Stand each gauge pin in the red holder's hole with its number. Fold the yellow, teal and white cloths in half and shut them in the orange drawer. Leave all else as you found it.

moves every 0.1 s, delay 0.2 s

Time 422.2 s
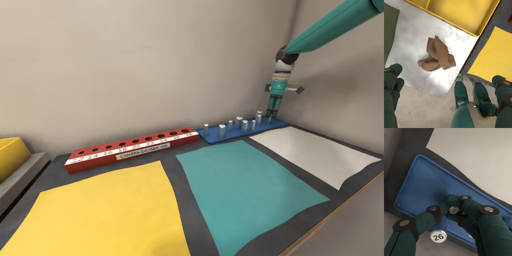C525 R590548385500600500447500415000t500494644i512505646m488502645e604456319 L404484243500600499571501571126t500575645i512426647m488426647e395450173 E454525

R500482500500503500500
R499478499500503500500
R498475498500503499500t500508497i500492497m500495499
R495477495500505499500t500508496m500495498
R490483492500508500500
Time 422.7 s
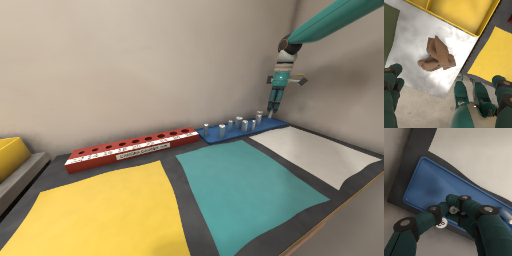C525 R590538384500600500444500417000t500494644i512505646m488502644e606453317 L404484243500600499571501571126t500575645i512426647m488426647e395450173 E454525

R486490488500510500500t500509496m500494498
R482495486500512500500i500492497
R480498484500513501500i500492496
R480499483500513501500t500510495i500491496m500493497
R479499483500512500500
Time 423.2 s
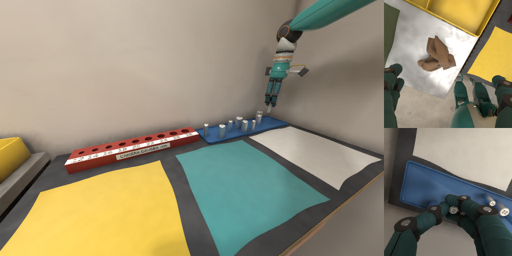C525 R582532378501600501430501429000t500495644i512504646m488502645e609448313 L404484243500600499571501571126t500575645i512426647m488426647e395450173 E454525

R479499483499512500500
R479499483499512500500
R479499483500512500500
R481499484500511500500
R484499487500509500500
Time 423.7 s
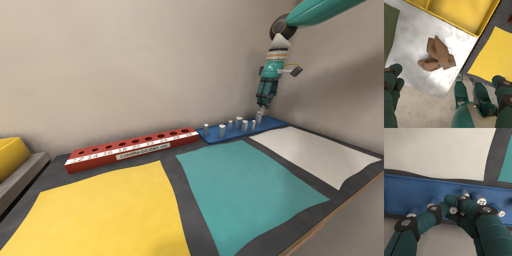C525 R570531369500600500415501447000t500495644i512503646m488501645e610447311 L404484243500600499571501571126t500575645i512426647m488426647e395450173 E454525

R488499490500507501500
R492500493499505501500
R496500496
R498500499
R499500500500500500500
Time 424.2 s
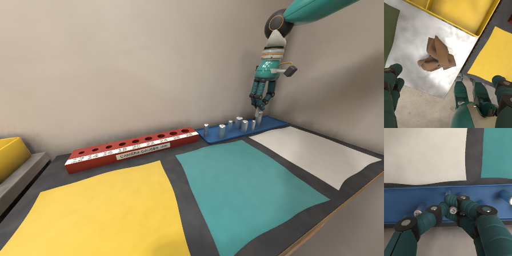C525 R564531363500600500409500460000t500495644i512503646m488501645e610446310 L404484243500600499571501571126t500575645i512426647m488426647e395450173 E454525

R500500500
hold
R496499499
R489499497
R480499494
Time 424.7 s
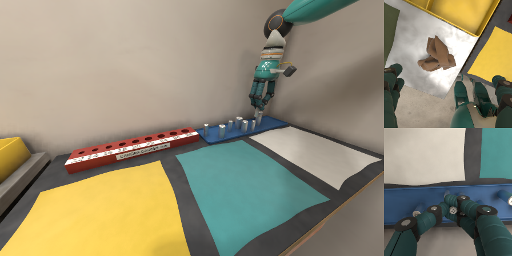C525 R563531363500600500408500460000t500495644i512503646m488501645e610446310 L404484243500600499571501571126t500575645i512426647m488426647e395450173 E454525

R471498491
R464498489
R461498488
R459498487
R457498487e479507517
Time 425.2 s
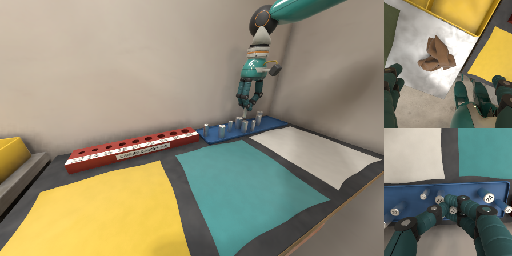C525 R548530359500600500408500460000t500495644i512503646m488501645e607448315 L404484243500600499571501571126t500575645i512426647m488426647e395450173 E454525

R457498487e475505517
R457497487501500500500e473508517
R458498486e472509516
R458499486
R457498487
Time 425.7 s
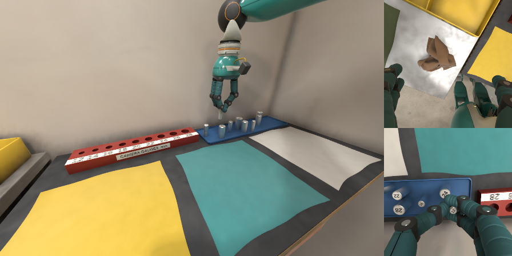C525 R525529352500600501408501460000t500495644i512503646m488501645e595453324 L404484243500600499571501571126t500575645i512426647m488426647e395450173 E454525

R457499487
R458498488
R458498487
R457500487
R457500487e459504506
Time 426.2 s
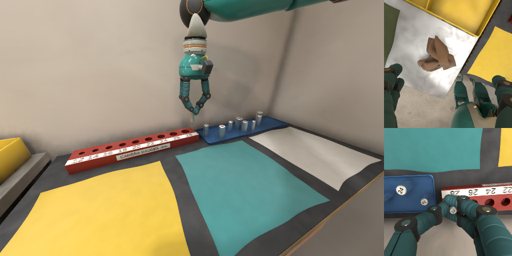C525 R501528344500600500408500460000t500495644i512503646m488501645e577458332 L404485243500600499571501571126t500575645i512426647m488426647e395450173 E454525

R458501487e459503503
R457501486e459505501
R457500487e459505498
R458503486e458506496
R458501487
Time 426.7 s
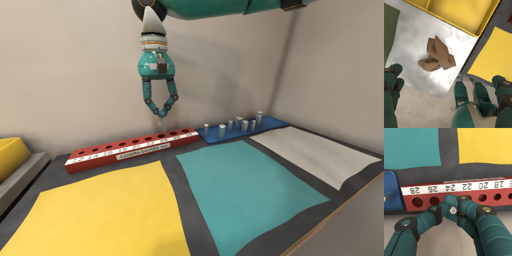C525 R477528337500600500408500460000t500495644i512502646m488501645e554461334 L405484243500600499571501571126t500575645i512426647m488426647e395450173 E454525

R457502487
R457501486
R457502486
R457501487
R458501487
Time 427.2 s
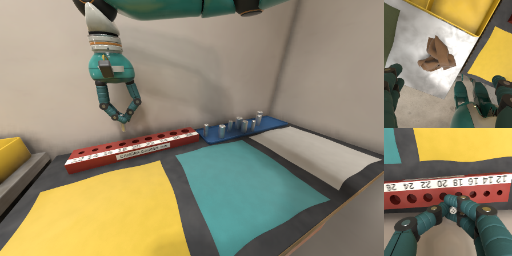C525 R454529330501600500408501460000t500495644i512502646m488501645e531464330 L404484243500600499571501571126t500575645i512426647m488426647e395450173 E454525

R461502488
R467502490e467500477
R476501492
R484499495501501501500
R492501497
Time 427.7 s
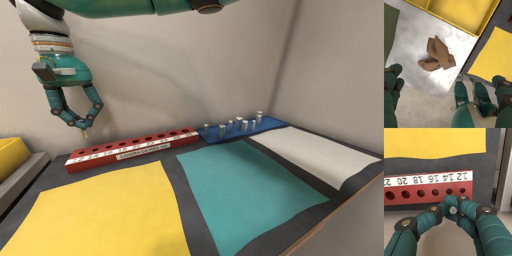C525 R433530324501600500408501460000t500495644i512502646m488501645e509467319 L404484243500600499571501571126t500575645i512426647m488426647e395450173 E454525

R497500499
R499500500
hold
hold
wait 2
R500501500
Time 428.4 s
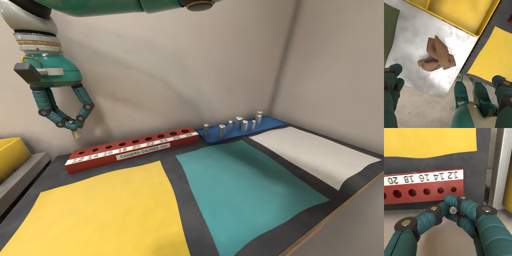C525 R429530323500600501408500461000t500495644i512502646m488501645e504467315 L404484243500600499571501571126t500575645i512426647m488426647e395450173 E454525

hold
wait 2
R500501500500500499500
R500504499
R499506499501500499500
R498508499502500498500
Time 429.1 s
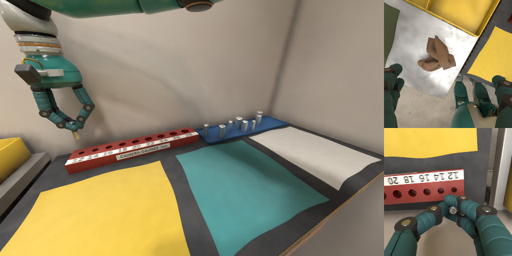C525 R429531322501600501408501460000t500495644i512502646m488501645e504467315 L404484243500600499571501571126t500575645i512426647m488426647e395450173 E454525

R498509499503500498500
R498510498503500498500
R498510499503500498500
R499510499
R499508499
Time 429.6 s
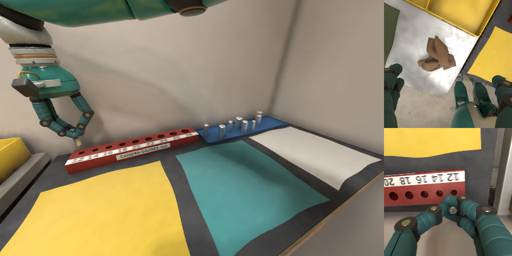C525 R429536322504600505408506461000t500495644i512502646m488501645e501469312 L404484243500600499571501571126t500575645i512426647m488426647e395450173 E454525

R499507500
R500505500
R500503500
R500501500
hold
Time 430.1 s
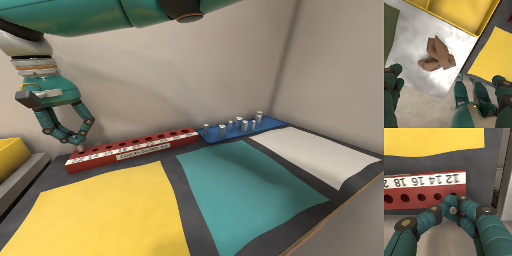C525 R428540322505600506408507461000t500495644i512502646m488501645e500472311 L404484243500600499571501571126t500575645i512426647m488426647e395450173 E454525

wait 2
R500501500
R500502500
R499503500
R499503500
R500503500
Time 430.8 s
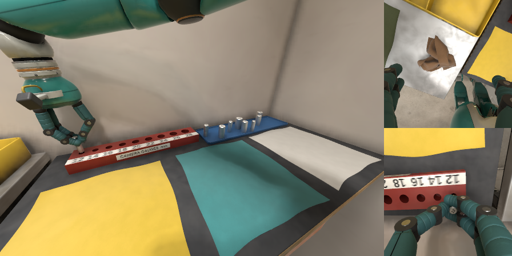C525 R428541322505600506408507461000t500495644i512502646m488501645e500472311 L404484243500600499571501571126t500575645i512426647m488426647e395450173 E454525

R500503500
R500503500
R500502500
R500502500
R500503500
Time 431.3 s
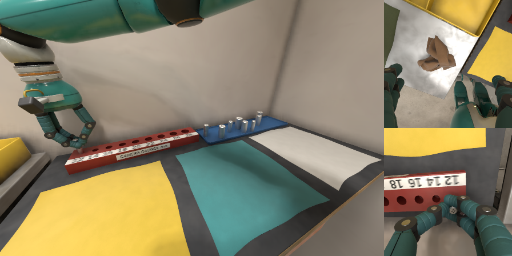C525 R428543322505600506408507461000t500495644i512502646m488501645e499473310 L404484243500600499571501571126t500575645i512426647m488426647e395450173 E454525

R500503500500500499500
R500503500
R500503500
R500503500
R500503500
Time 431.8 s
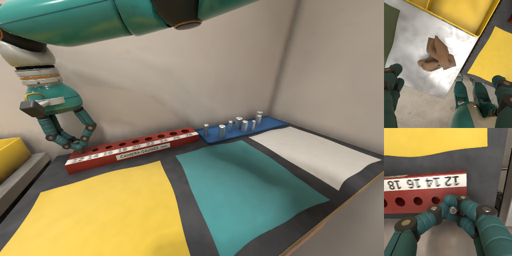C525 R428544322506600506408508461000t500495644i512502646m488501645e499474309 L404484243500600499571501571126t500575645i512426647m488426647e395450173 E454525

R500503500
R500503500
R500503500
R500503500
R500503500
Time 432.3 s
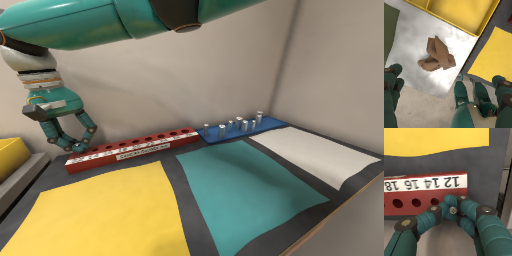C525 R428546322506600506408508461000t500495644i512502646m488501645e498475309 L404484243500600499571501571126t500575645i512426647m488426647e395450173 E454525

R500502500
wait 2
Rt500508496i500495498m500496498
Rt500498499i500505500m500505500
Rt500487501i500516501m500516501
Rt500483501i500519501m500520501
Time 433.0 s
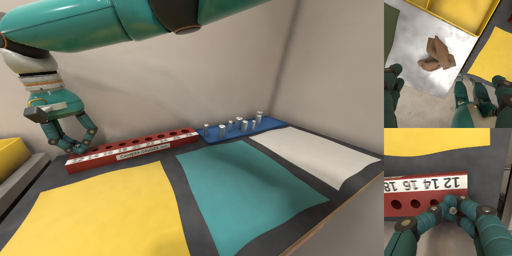C525 R428547322506600506408508461000t500495644i512502645m488501645e498476309 L404484243500600499571501571126t500575645i512426647m488426647e395450173 E454525

R500501500t500485502i500520502m500521502
Ri500519502m500519502
Ri500517502m500516502
Ri500507501m500506501
Ri500500501m500498501
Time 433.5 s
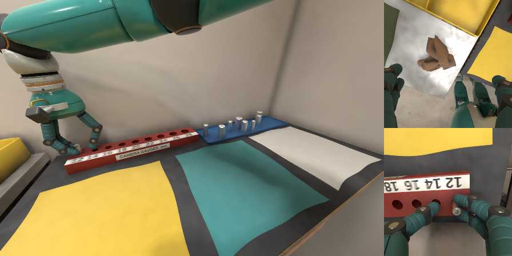C525 R428547322506600506408508460025t500479646i512520646m488521646e498476309 L404484243500600499571501571126t500575645i512426647m488426647e395450173 E454525

Ri500496500m500494500
Ri500495500
hold
hold
R500492500
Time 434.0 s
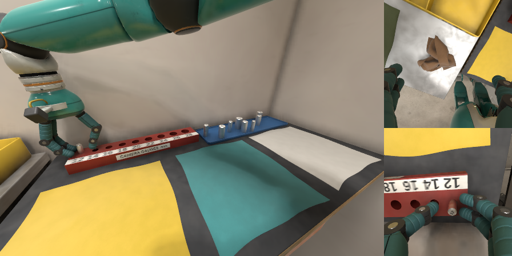C525 R428547322506600506408508461029t500478646i512524647m488523647e498476309 L404484243500600499571501571126t500575645i512426647m488426647e395450173 E454525

R501483500i500499500
R505475501
R511473503500499500500
R517481507500496500500e519484519
R524492509499492500500e525489522
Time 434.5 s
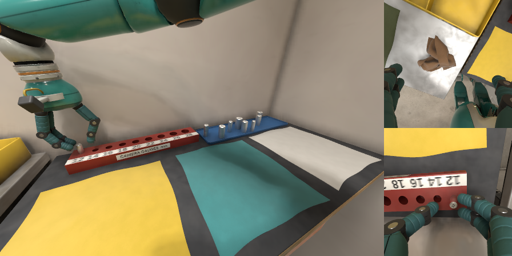C525 R429540322506600506408508460027t500478646i512522647m488522647e500473311 L404484243500600499571501571126t500575645i512426647m488426647e395450173 E454525

R533497511499490500500e534493526
R540498514499489500500e541494527
R543501515499489500500e542496525
R542501515498489499500e542496522
R542500515498488499500e542496518
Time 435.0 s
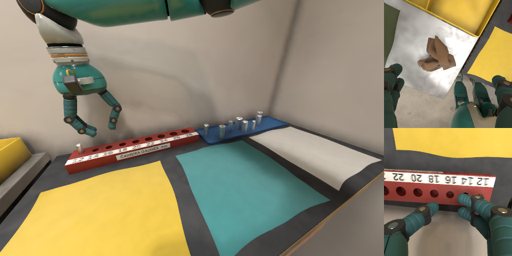C525 R444535327504600507415507447027t500478646i512521647m488522647e517466324 L405484243500600500571501571126t500575645i512426647m488426647e395450173 E454525

R543500514499488499500
R542498514499489500500
R543501514499489500500
R543500515499489500500
R543500516499489499500
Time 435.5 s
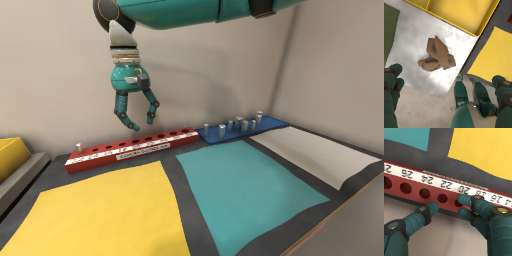C525 R468535335503600505429506430027t500478646i512521647m488522647e541464333 L405484243500600500571501571126t500575645i512426647m488426647e395450173 E454525

R542500515499489499500
R541500514498489500500e539492498
R542500515498489500500e539491496
R543500515499489500500e539492494
R544501515499488499500
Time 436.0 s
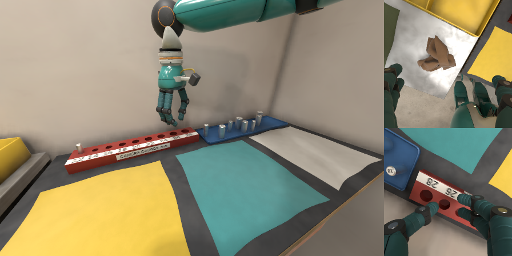C525 R492535343501600504446504416027t500478646i512521647m488522647e564461334 L404484243500600500571501571126t500575645i512426647m488426647e395450173 E454525

R543499515499488500500
R542499514499489500500
R542499515499489500500
R542500515499489500500
R543500515499489500500
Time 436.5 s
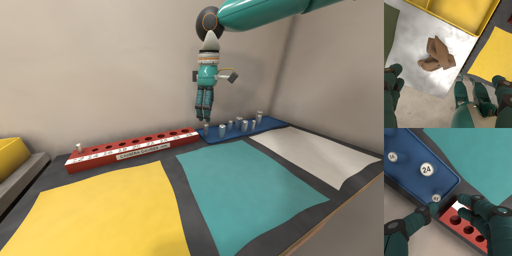C525 R515534351500600503465503406027t500478646i512521647m488522647e585457329 L405484243500600500571501571126t500575645i512426647m488426647e395450173 E454525

R543500515499489499500
R542500514499489500500
R541500514499488500500
R540500514500488500500
R534501512500490500500
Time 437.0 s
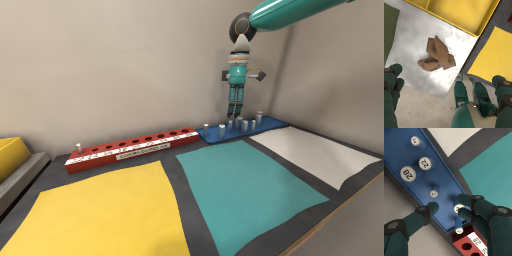C525 R539534359500600501486501401027t500478646i512521647m488522647e600452321 L404484243500600500571501571126t500575645i512426647m488426647e395450173 E454525

R528503510499492500500
R524508510
R522511509
R517511507
R510508504
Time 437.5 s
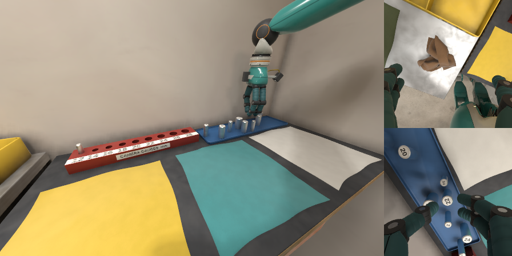C525 R557536365499600500502500400027t500478646i512521647m488522647e606450315 L404484243500600500571501571126t500575645i512426647m488426647e395450173 E454525

R504504502
hold
hold
hold
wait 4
R499502500t500502500i500499500m500499500
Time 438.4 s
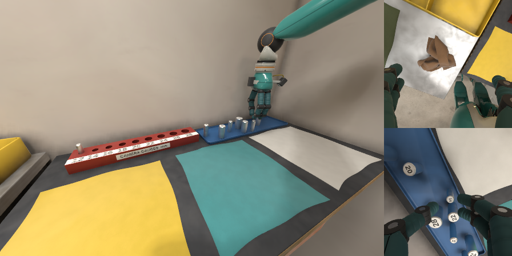C525 R562540368500600500502500400027t500478646i512521647m488522647e607450315 L404484243500600499571501571126t500575645i512426647m488426647e395450173 E454525

R500504500t500506498i500496499m500496499
R500507500t500502500i500499500m500499500
R500509500t500506498i500495499m500495499
R500511500t500500501i500499500m500498500
R501511500t500503499i500497499m500497499
R501510499t500498501i500500501m500500501
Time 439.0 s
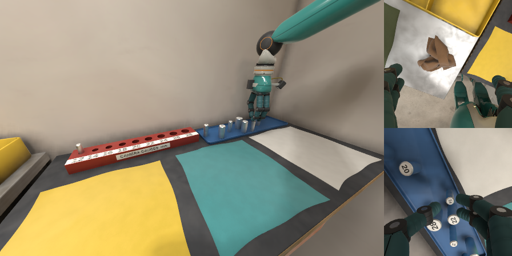C525 R562542367499600500502500400021t500481645i512519646m488520646e606451316 L404484243500600499571501571126t500575645i512426647m488426647e395450173 E454525

R500508500
R500506500i500501501
R500504500
hold
hold
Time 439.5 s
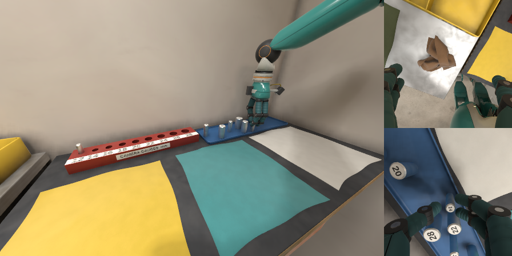C525 R562547367500600500502500400020t500481645i512518647m488518647e605453317 L404484243500600499571501571126t500575645i512426647m488426647e395450173 E454525

hold
Rt500505500i500494500m500494500
hold
Rt500505500i500494500m500494500
Rt500502499i500498499m500498499
Rt500505498i500495498m500495498
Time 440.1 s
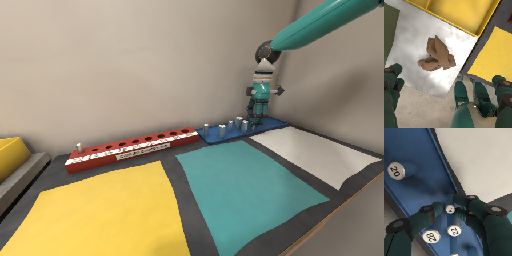C525 R562548367499600500502500400012t500485646i512514647m488514647e605453317 L404484243500600499571501571126t500575645i512426647m488426647e395450173 E454525

Rt500502499i500498499m500498499
Rt500504499i500496499m500496499
Rt500505499i500495499m500496499
hold
hold
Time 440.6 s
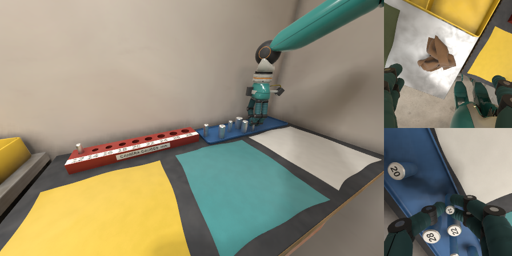C525 R562548367499600500502500400005t500488645i512511646m488510646e605453317 L404484243500600499571501571126t500575645i512426647m488426647e395450173 E454525

Rt500505498i500495498
hold
Rt500504498
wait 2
R500492500
R500484500t500505498i500495498
R500475500m500497499
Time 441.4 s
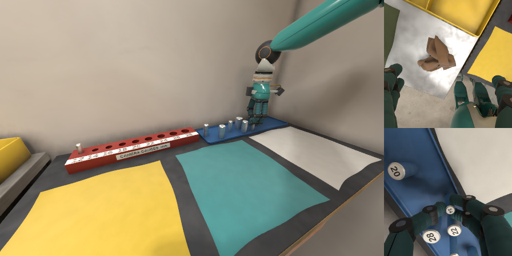C525 R562548367500600500502500400004t500489645i512510646m488509646e605453317 L404484243500600499571501571126t500575645i512426647m488426647e395450173 E454525

R498468499
R491466496
R482470493
R476482492500506499500
R472494491500511500500
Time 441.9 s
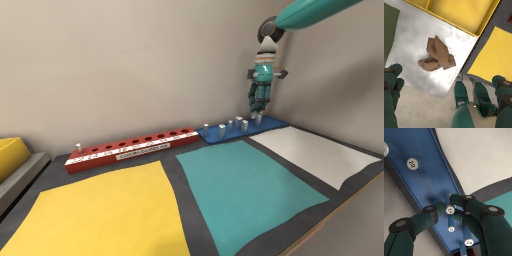C525 R559532366499600500502500400004t500489645i512510646m488509646e608449314 L404484243500600499571501571126t500575645i512426647m488426647e395450173 E454525

R467500489500512500500
R461501487500512500500
R459501486500512500500e481505515
R459501486500511500500
R459499486500511500500
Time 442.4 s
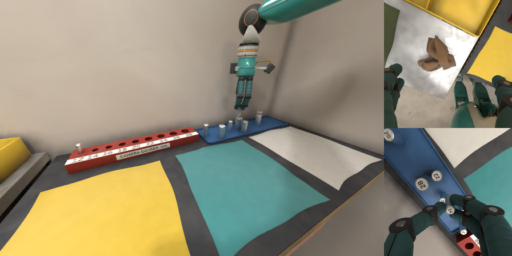C525 R541529360500600500482500402004t500489645i512510646m488509646e603451318 L404484243500600499571501571126t500575645i512426647m488426647e395450173 E454525

R460501486499511500500
R460500487500511501500
R459500486500512501500
R459500485500512500500
R459501486500511500500
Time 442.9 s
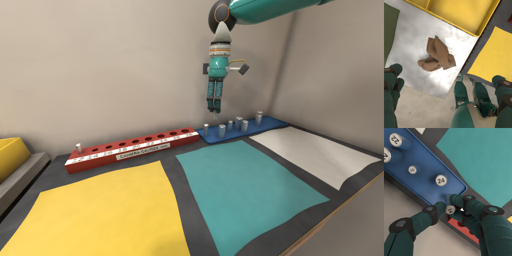C525 R519529353500600500462500408004t500489645i512510646m488509646e590455327 L404484243500600499571501571126t500575645i512426647m488426647e395450173 E454525

R459501486500511500500e465505510
R458500486500512500500e464503508
R458500486500512500500
R459500486501511501500
R459500485501511501500
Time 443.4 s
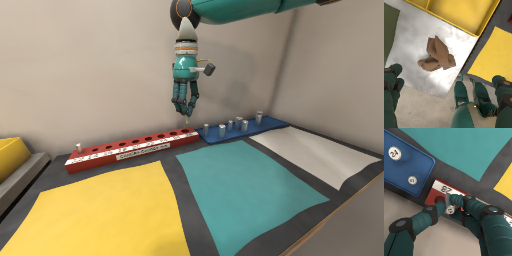C525 R496530345500600500442500418004t500489645i512510646m488509646e571458333 L404484243500600499571501571126t500575645i512426647m488426647e395450173 E454525

R459500486500511500500
R459500486500511500500
R460500486500511501500
R460500486500511501500e461501493
R459500486500512500500
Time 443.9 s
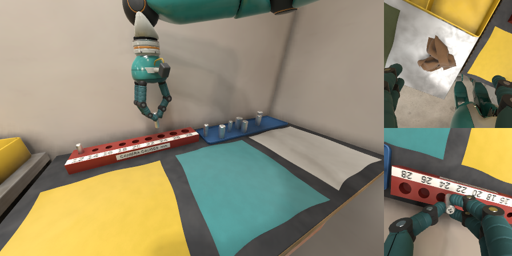C525 R473530337500600500426500433004t500489645i512510646m488509646e550462334 L404484243500600499571501571126t500575645i512426647m488426647e395450173 E454525

R459500486501512500500
R459501485501511501500t500506498i500494498
R459500486500511501500
R461500487500511501500
R468503488500510500500t500505498m500498500
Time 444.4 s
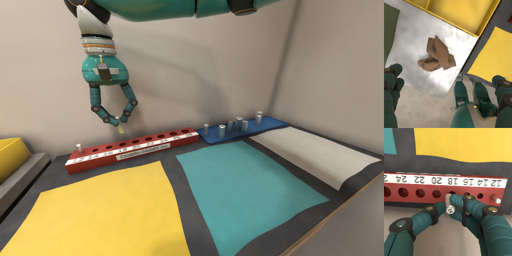C525 R450530329500600500413500450003t500489645i512510646m488509646e527464329 L404484243500600499571501571126t500575645i512426647m488426647e395450173 E454525

R474505491501508500500
R482513495
R488520497500501501500t500503498i500495498m500498499
R493519499t500503499i500496498m500499499e492508495
R496512500t500502500e495503497
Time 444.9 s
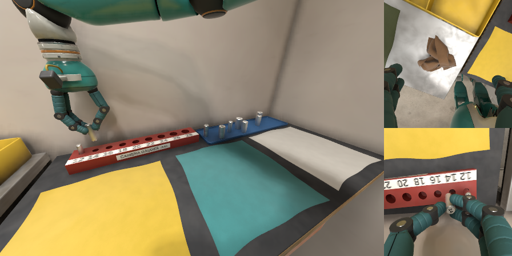C525 R435535325500600500407501463003t500489645i512510647m488509646e510468320 L404484243500600499571501571126t500575645i512426647m488426647e395450173 E454525

R498505500t500503499i500495498m500499500e498502499
R500502500t500505498m500498500
R501500500
Rt500504499
Rt500503499i500496499m500499500
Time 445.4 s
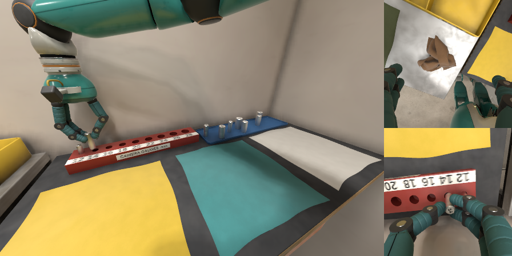C525 R434539324500600500407500463004t500489645i512510646m488509646e508471318 L404484243500600499571501571126t500575645i512426647m488426647e395450173 E454525

R500501500501500501500t500502499i500497499
R501502500503500502500m500501500
R501502500503500503500t500501499i500497499
R501502500503500503500t500501500i500498499
R501502500503501502500
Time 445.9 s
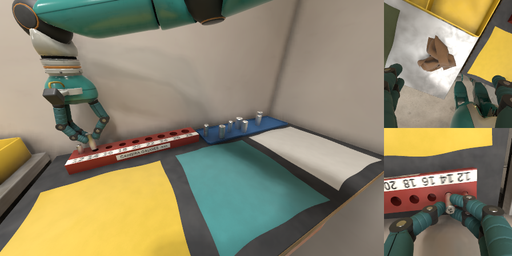C525 R434540324498600502407499463004t500489645i512511647m488509647e509470319 L404484243500600499571501571126t500575645i512426647m488426647e395450173 E454525

R501503500t500503499i500496499m500499499
R500503500
R500504500m500499500
R500504500t500502499i500497499
R500503500
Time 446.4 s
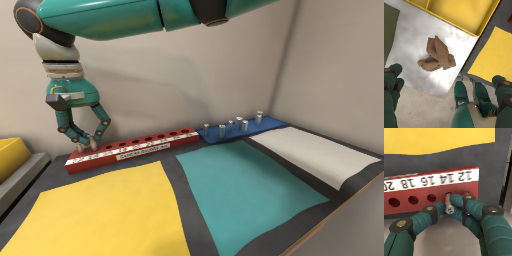C525 R434541325495600506407498464005t500489645i512510647m488510646e511471321 L404484243500600499571501571126t500575645i512426647m488426647e395450173 E454525

R500503500
R500503500t500501500i500498499
R500504500m500501500
R500504500
R500504500
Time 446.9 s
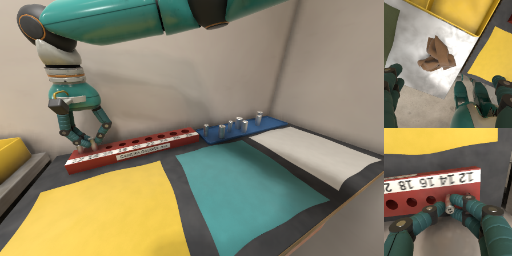C525 R434543325495600506407498464005t500488645i512511647m488509647e511472320 L404484243500600499571501571126t500575645i512426647m488426647e395450173 E454525

R500503500
R500503500m500499500
R500503500i500499500
R500504500
R500504500
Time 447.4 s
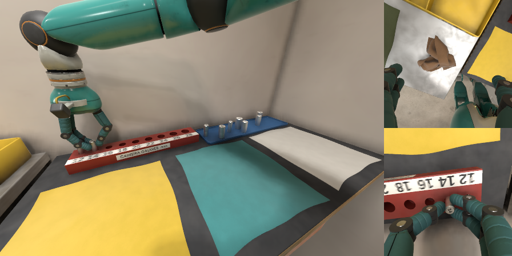C525 R434545325495600506407498464006t500488646i512511647m488510647e511473320 L404484243500600499571501571126t500575645i512426647m488426647e395450173 E454525

Ri500498499
Rt500501500
hold
hold
Rt500501500i500499500
